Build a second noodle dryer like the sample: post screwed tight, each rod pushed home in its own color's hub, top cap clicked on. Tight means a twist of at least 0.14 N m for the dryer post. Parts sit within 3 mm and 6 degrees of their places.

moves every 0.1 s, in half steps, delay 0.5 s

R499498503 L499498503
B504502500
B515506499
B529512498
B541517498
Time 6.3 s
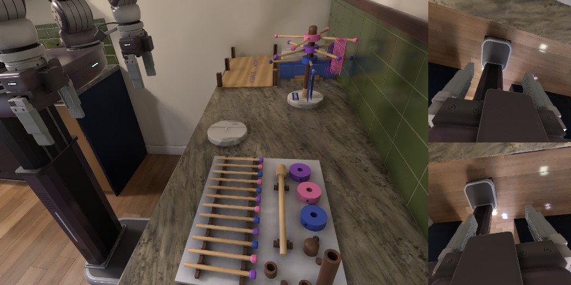C535 R414558359500600500487500401094e383442380 L441561430500600500487500401094e408450459

B550521498
R511500504 B554523498
B552522497
B544519497
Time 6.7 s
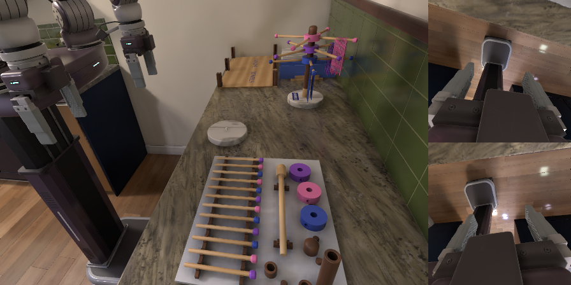C535 R418557360501600500487500401094e389442382 L446560431501600500487500401094e415450461

L486496497 B534514498
B519508499
hold
hold
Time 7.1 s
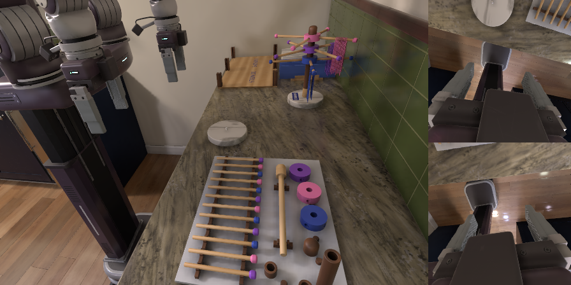C535 R444558366499600500486500401094e411442388 L472562438500600499486499401094e437450466

hold
hold
hold
hold
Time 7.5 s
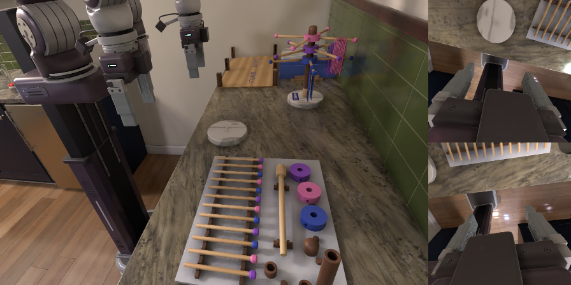C535 R453558369499600500485500401094e420442391 L481561440500600499486499401094e447449469

hold
hold
hold
R508504499500508500460 L499496503500488500460
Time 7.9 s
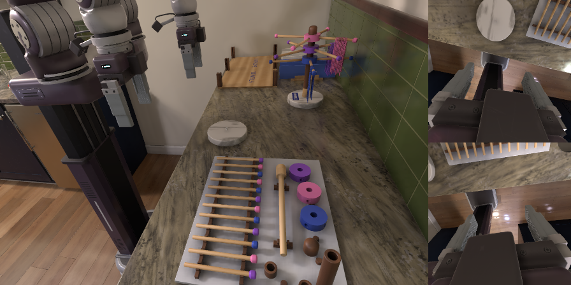C535 R451558368500600500486500401094e421442390 L480561439500600500486500401094e447450469

R528514494500518500460 L506492504500472500460
R556528489499536498460 L513486505500450500460
R578540484499550498474 L518480507500430500471
R590546481499560498500 L520478507500418500500
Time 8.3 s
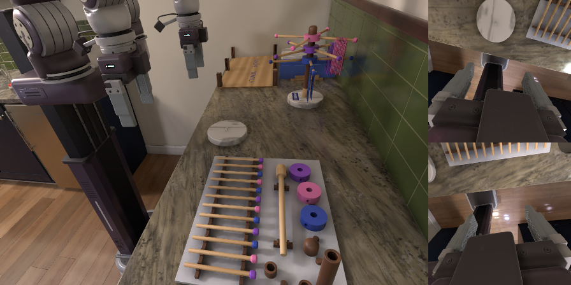C535 R452558368500600500486500401094e421442391 L480561439500600500486500401094e447450469

R594546481498564496500 L518476507500412500500
R596546481500566496500 L518476507500410500500
R595548479500568496500 L519476509500408500500
R595548479500570496500 L519476509502408499500
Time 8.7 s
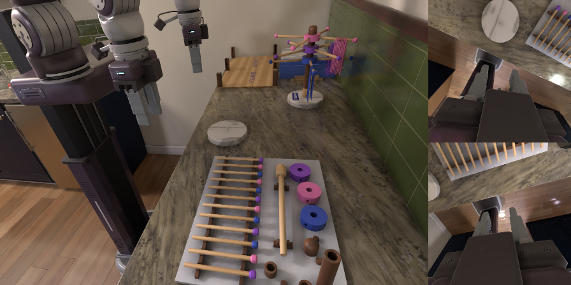C535 R462563366500600500462500407028e431447386 L482559440500600500521500402026e447449470

R597548478499572494500 L519474509502408499500
R596548481499572494500 L519476509499408498500
R596548481500572496500 L518476507499408498500
R592550480500566496500 L518476507500410500500
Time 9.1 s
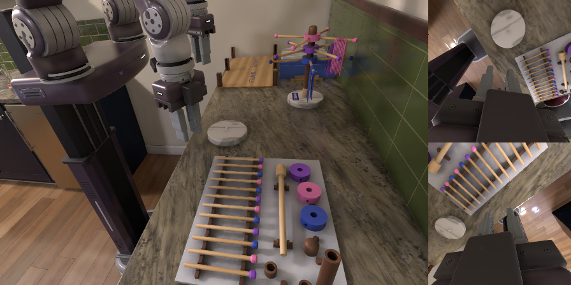C535 R483574361500600500423500436028e448459380 L487554441500600499577500436026e447448472

R585554481500558496500 L519476509502412499500
R574558484500544496500 L517476508502414499500
R564564486500532496500 L516478506500420500500
R552566489498518496500 L511482506500440500500
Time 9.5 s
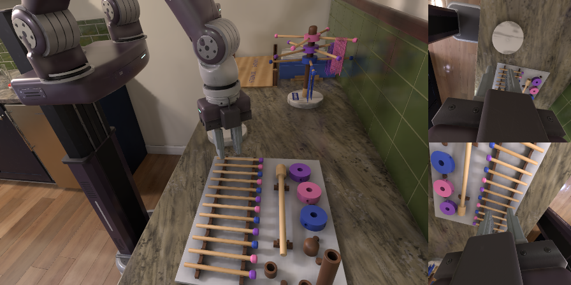C535 R504585356501600500401501484028e461475376 L492549443501600499600499499026e447447474

R540566492498506496500 L507490506500462500500
R528550494 L502494504
R518532497 L497498503500496500500
R509512501498500496500 L497498503
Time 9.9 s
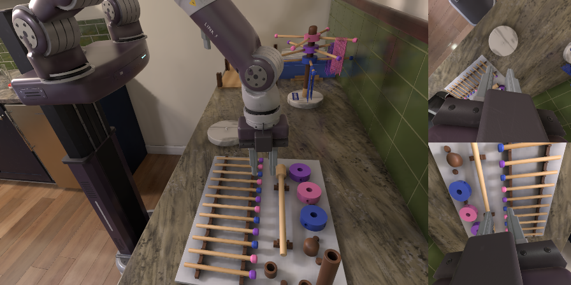C535 R520598352502600500402502518028e471495374 L496544444500600500581500558026e448447476

hold
hold
hold
hold
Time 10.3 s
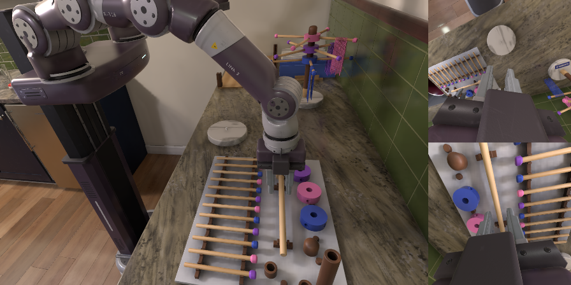C535 R527609350503600500402503521028e474510373 L497543444500600500570500571026e448446476

hold
R495496504 L495498504
hold
hold
R498496501
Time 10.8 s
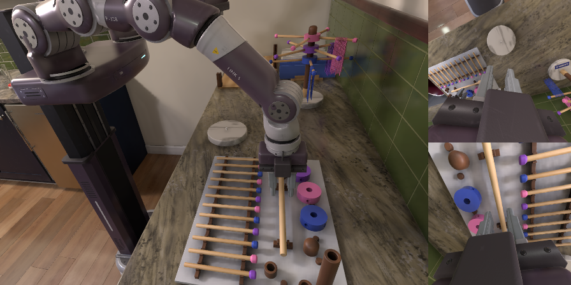C535 R527610350504600499402504521028e474511374 L497543444500600500570500571026e448447476

hold
hold
R499508503
R501520502
R500534500499500498500
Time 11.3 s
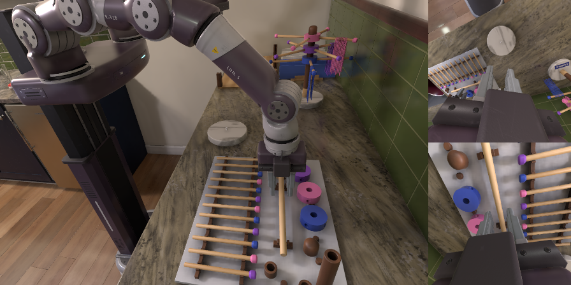C535 R527609350504600499402504521028e474510374 L497542445500600500570500571026e448446476

R500544500
R500544500499500498500
R501536502
R501524502
R499514503499500498500
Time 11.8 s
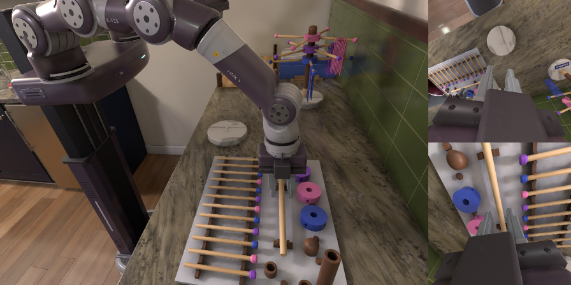C535 R527613350504600499402504521028e474515373 L497542444500600500570500571026e448446476

hold
hold
hold
hold
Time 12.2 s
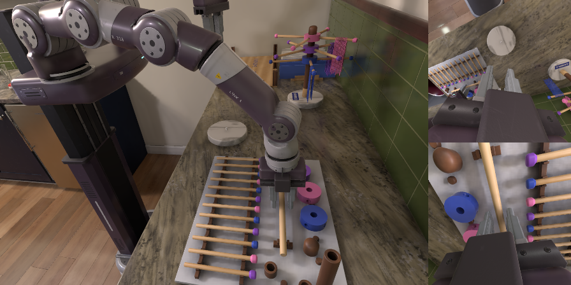C535 R528622350504600499402505521028e474524374 L497543444500600500570500571026e448446476

R496498502500500500472
hold
hold
R499498503
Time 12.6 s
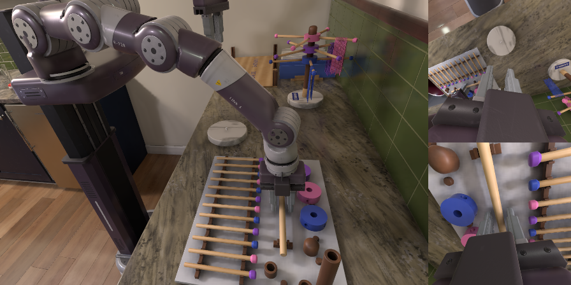C535 R528623350505600499402505521028e474525374 L497543444500600500570500571026e448446476

hold
hold
hold
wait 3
R497484503
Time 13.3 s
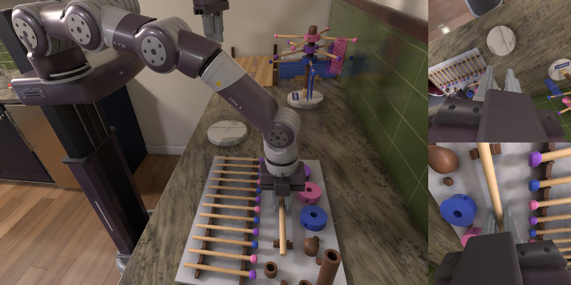C535 R528623350505600499402505521013e474525374 L497543444500600500570500571026e448446476

R497470503
R497446503
R497428503499500498500
R496420511498494494500
R492424521494486492500
R489436535489474485500
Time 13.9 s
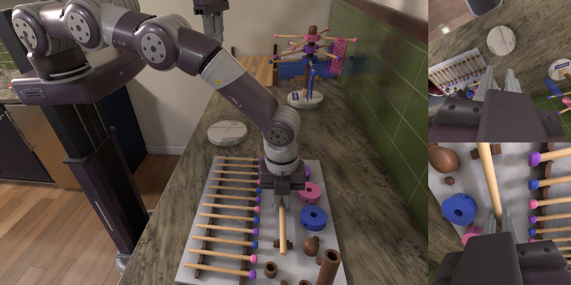C535 R528620350505600499402506521013e474522374 L497543444500600500570500571026e448446476

R486450549486464478500
R482460564481456471500
R479468572476450469500
R478470577472446466500
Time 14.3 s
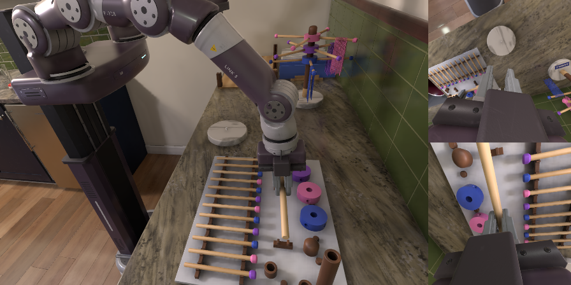C535 R528606352510599497402510516013e473503375 L497543444500600500570500571026e448446476

R479472579472446464500
R480472580470448465500
R480472580467448464500
R480470580466448462500
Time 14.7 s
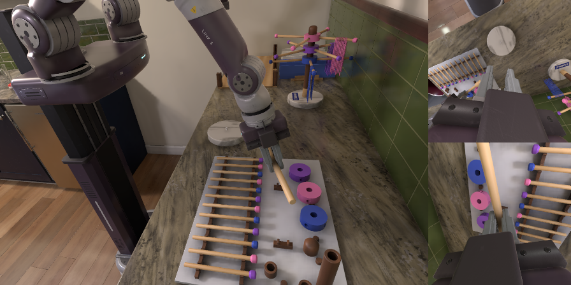C535 R524597364532594489406530482013e468486383 L497543445500600500570500571026e448446476

R480470580465450463500
R478470581464452461500
R478470581463454459500
R479468583462456457500
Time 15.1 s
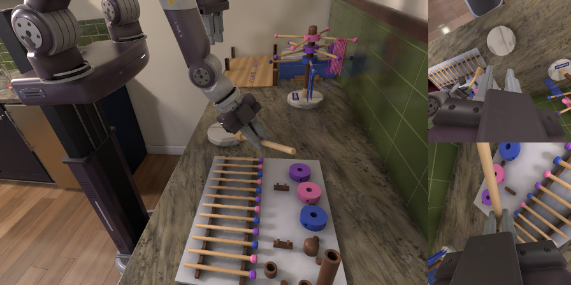C535 R520591381560579488432542440013e464480393 L497542445500600500570500571026e448446476

R477468584464456457500
R475468585465458454500
R474468587469460452500
R474470587478460453500
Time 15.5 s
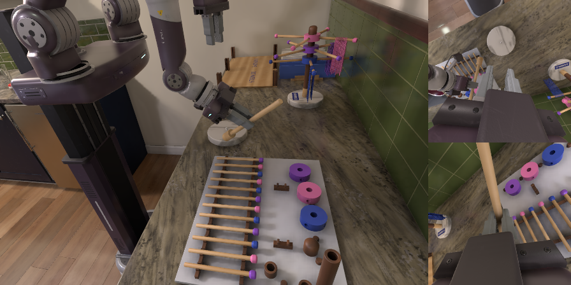C535 R516585398582557495470535412013e462483402 L497543445500600500570500571026e448446476

R473474585487458455500
R472484577492462462500
R473494570496472471500
R478506560498482481500
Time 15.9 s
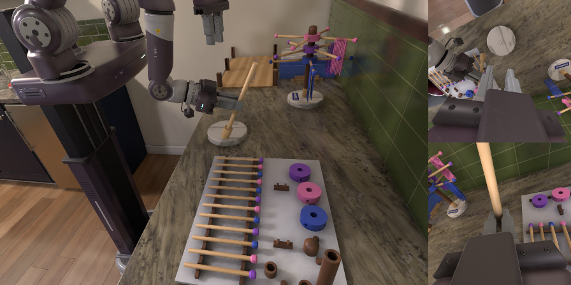C535 R510578416595528511507514401013e462493411 L497543445500600500570500571026e448446476

R479516553501490491500e481534541 Le500500500
R481520547e471526543 Le499500498
R483520542
R487516530500500500500
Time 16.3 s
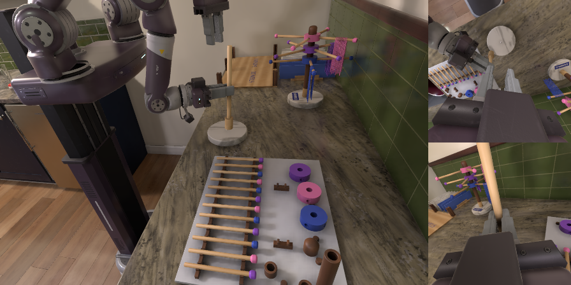C535 R505574433594504534534501406013e462505415 L497543445500600500570500571026e448446476

R493510518
R497504508
hold
hold
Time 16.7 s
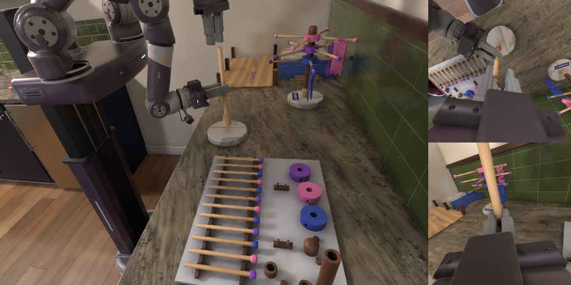C535 R501578443593500538538500407013e457511424 L497543445500600500570500571026e448446476

hold
hold
hold
hold
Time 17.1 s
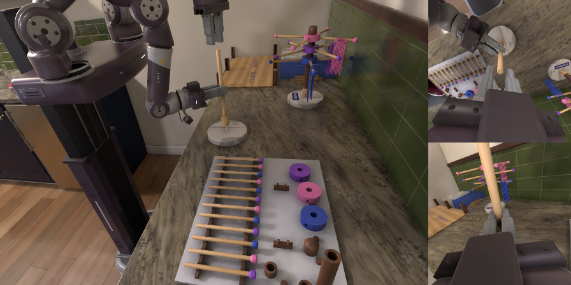C535 R501580445593500538538500407013e456513427 L497543445500600500570500571026e448447476

R497500499
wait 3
R500500500
R503504501
R503506501
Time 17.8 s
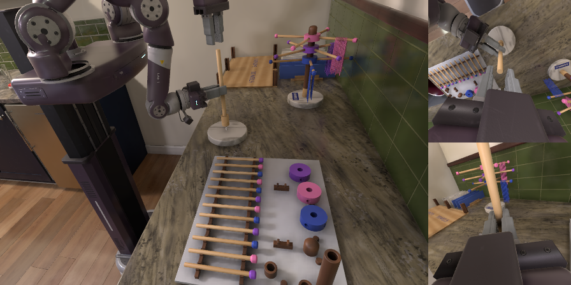C535 R501580445593500538538500407013e456513427 L497543445500600500570500571026e448446476

R503508501
R500510500501500502500
R498510501
R497510499
R497510499
R498506501
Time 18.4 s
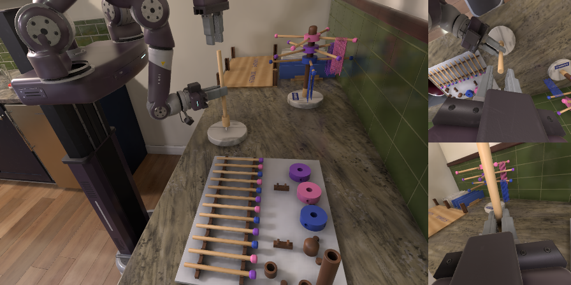C535 R501581445593500538538500407013e456514427 L497543445500600500570500571026e448446476

R498504501
R498504501
R497502499
hold
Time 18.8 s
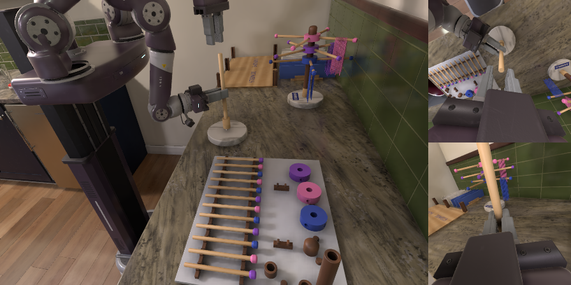C535 R502584445593500538538501407013e457516427 L497543445500600500570500571026e448446476

hold
L504512498
L508526499
L513540499
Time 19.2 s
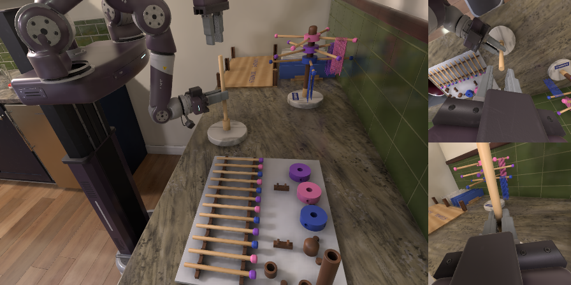C535 R502585445593500538538500407013e457517427 L497542445500600500570500571026e448446476

L513550499
L508548499
L501540497
L497528499
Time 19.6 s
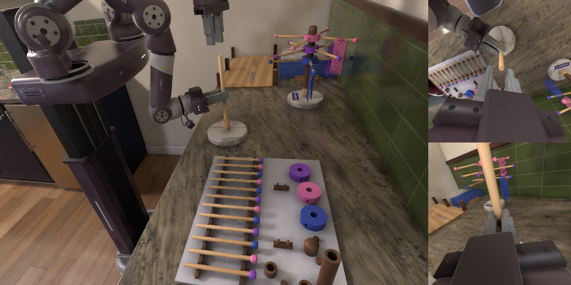C535 R502585445593500538538500407013e457517427 L498544445500600500570500571026e450448475

L497518499
hold
hold
hold
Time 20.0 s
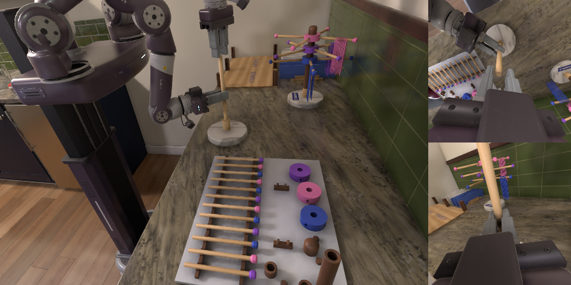C535 R502585445592500538538500408013e457517427 L500554445500600500570500571026e456453472

L497500499500500500483
hold
hold
hold
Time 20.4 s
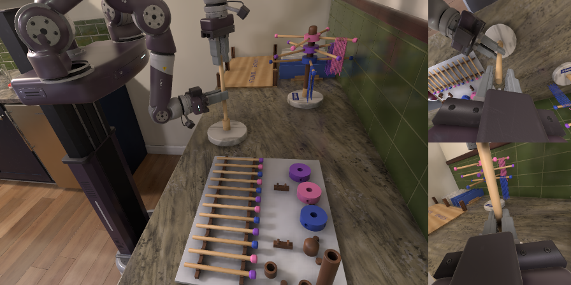C535 R502585445592500538538500408013e457517427 L500558445500600500570500571026e456454471

L500500500500500500495
hold
L498500501501500497504
hold
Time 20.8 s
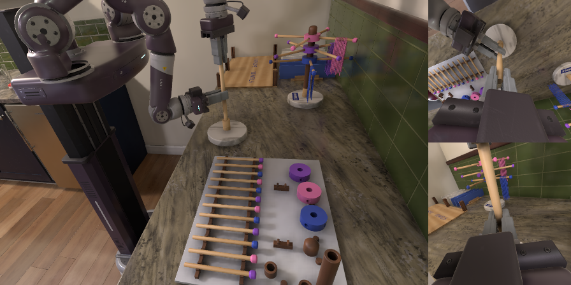C535 R502585445592500538538500408013e457517427 L500558445500600500570500571013e456454471

L500500500500500500500
hold
hold
R498498501500500500500
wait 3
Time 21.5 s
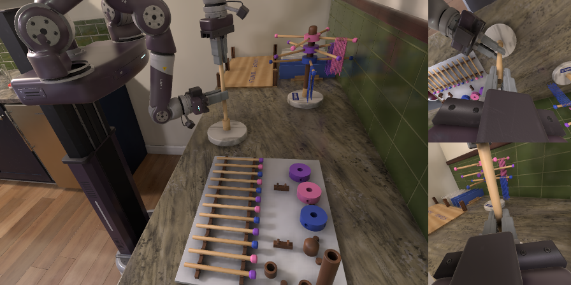C535 R502585445592500538538500408013e457517427 L500558445500600500570500571013e456453471

R497498499500500500533
hold
hold
R498500501
hold
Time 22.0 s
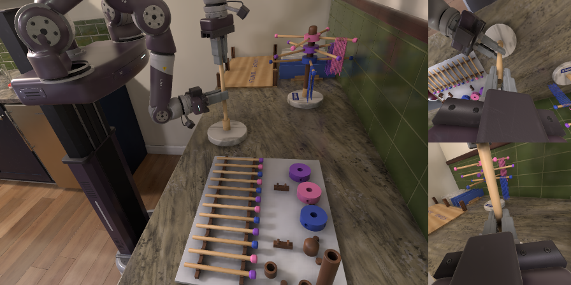C535 R502585445592500538538500408013e457517427 L500558445500600500570500571013e456453472

hold
hold
R500506500497498503500 L498500501500524500500
R499514498495496509500 L500500500500554500500
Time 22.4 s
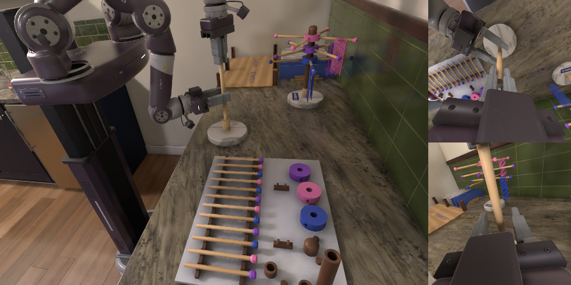C535 R502585445592500538538500408046e457517427 L500558445500600500570500571013e456453472

R498528501490492517500 L500500500500584500500
R498540501485488526500 L498500501500606500500
R498546501483482531500 L498500501500618500500
R496550502482478534500 L500500500500622500500
R497548503480476530500 L500500500500620500500
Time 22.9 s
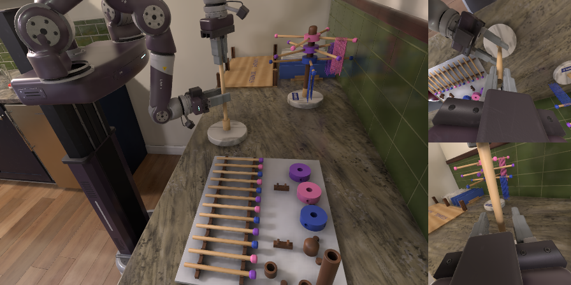C535 R502586445592502539539500408046e457517426 L500558445500600500579500562013e456453472

R496544502480474528500 L498500501500618500500
R496538502481472526500 L498500501500620500500
R494534502482468523500 L500500500500620500500
R494532502483466520500 L498500501500622500500
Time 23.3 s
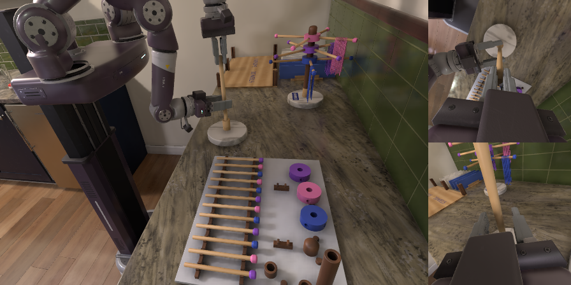C535 R502595445585524547548499412046e461513420 L500558445500600500599500488013e456454472

R494530502484464518500 L498500501500622500500
R494528502483462516500 L498500501500620500500
R496528502484462513500 L498500501502620499500
R494526501483462512500 L498500501502620499500
